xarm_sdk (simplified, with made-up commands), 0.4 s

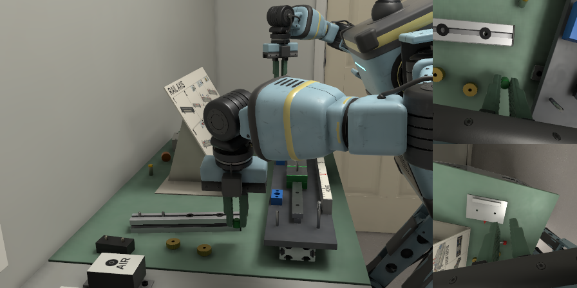R 369 -379 1066, 0 1 -100, -89 -45 0, 16. L 422 404 916, 0 -18 -98, -100 0 0, 13. Base. Camera 325 1100 1268, 18 -94 -28, -98 -17 -3
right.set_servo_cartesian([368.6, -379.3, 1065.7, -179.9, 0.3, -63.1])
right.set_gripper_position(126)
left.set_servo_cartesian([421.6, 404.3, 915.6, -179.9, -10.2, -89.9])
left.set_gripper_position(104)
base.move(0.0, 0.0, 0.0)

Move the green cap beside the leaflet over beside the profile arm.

right.set_servo_cartesian([369.1, -379.3, 1065.6, -180.0, 0.3, -63.1])
left.set_servo_cartesian([418.7, 407.2, 893.3, -180.0, -10.2, -89.9])
left.set_gripper_position(0)
base.move(-0.2, 0.1, 0.0)
